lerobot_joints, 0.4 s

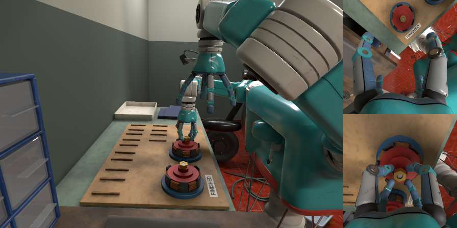R joints 80 58 -61 124 94 -95 -58, 381 -183 860, 0 0 -100, -76 64 0, 37, tips 0 -26 123, 26 0 123, 0 25 123, -26 0 124. L joints 122 52 -67 102 -54 102 -6, 352 103 1092, 0 0 -100, 0 -100 0, 126, tips 0 73 123, 73 0 123, 0 -73 123, -73 0 123. Torso joints 311. Base. Camera 435 631 1223, 2 -95 -31, -100 -3 2
{"right_j1.pos": 80.5, "right_j2.pos": 58.3, "right_j3.pos": -60.9, "right_j4.pos": 123.8, "right_j5.pos": 93.8, "right_j6.pos": -94.9, "right_j7.pos": -57.6, "right_grip.pos": 30, "right_thumb_x.pos": 0.0, "right_thumb_y.pos": -25.7, "right_thumb_z.pos": 122.7, "right_index_x.pos": 26.1, "right_index_y.pos": 0.0, "right_index_z.pos": 123.1, "right_middle_x.pos": 0.0, "right_middle_y.pos": 25.1, "right_middle_z.pos": 123.0, "right_ring_x.pos": -26.1, "right_ring_y.pos": 0.0, "right_ring_z.pos": 123.6, "left_j1.pos": 122.1, "left_j2.pos": 51.9, "left_j3.pos": -67.0, "left_j4.pos": 102.4, "left_j5.pos": -53.5, "left_j6.pos": 102.5, "left_j7.pos": -5.9, "left_grip.pos": 100, "left_thumb_x.pos": 0.0, "left_thumb_y.pos": 72.7, "left_thumb_z.pos": 123.1, "left_index_x.pos": 72.8, "left_index_y.pos": 0.0, "left_index_z.pos": 123.1, "left_middle_x.pos": 0.0, "left_middle_y.pos": -72.8, "left_middle_z.pos": 123.1, "left_ring_x.pos": -72.8, "left_ring_y.pos": 0.0, "left_ring_z.pos": 123.1, "t1.pos": 310.8, "forward.pos": 0.0, "left.pos": 0.0, "turn_left.pos": 0.0}

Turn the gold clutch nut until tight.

{"right_j1.pos": 80.0, "right_j2.pos": 58.0, "right_j3.pos": -59.9, "right_j4.pos": 124.0, "right_j5.pos": 93.5, "right_j6.pos": -95.6, "right_j7.pos": -105.2, "right_grip.pos": 30, "right_thumb_x.pos": 0.0, "right_thumb_y.pos": -25.5, "right_thumb_z.pos": 122.3, "right_index_x.pos": 26.4, "right_index_y.pos": 0.0, "right_index_z.pos": 122.8, "right_middle_x.pos": 0.0, "right_middle_y.pos": 25.9, "right_middle_z.pos": 122.3, "right_ring_x.pos": -26.0, "right_ring_y.pos": 0.0, "right_ring_z.pos": 123.6, "left_j1.pos": 122.1, "left_j2.pos": 51.9, "left_j3.pos": -66.9, "left_j4.pos": 102.3, "left_j5.pos": -53.5, "left_j6.pos": 102.6, "left_j7.pos": -5.9, "left_grip.pos": 100, "left_thumb_x.pos": 0.0, "left_thumb_y.pos": 72.7, "left_thumb_z.pos": 123.1, "left_index_x.pos": 72.8, "left_index_y.pos": 0.0, "left_index_z.pos": 123.1, "left_middle_x.pos": 0.0, "left_middle_y.pos": -72.8, "left_middle_z.pos": 123.1, "left_ring_x.pos": -72.8, "left_ring_y.pos": 0.0, "left_ring_z.pos": 123.1, "t1.pos": 310.0, "forward.pos": 0.1, "left.pos": 0.0, "turn_left.pos": 0.0}
